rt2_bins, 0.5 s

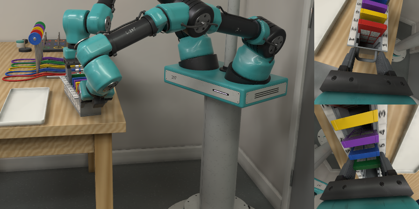R 718 -13 908, 0 0 -100, 95 -31 0, 59. L 774 158 881, -24 -75 -62, -95 31 0, 54. Camera 1469 1327 1315, -60 -73 -32, -78 63 1

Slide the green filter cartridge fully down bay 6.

0 128 128 124 128 128 128 57 128 128 128 128 128 128 134
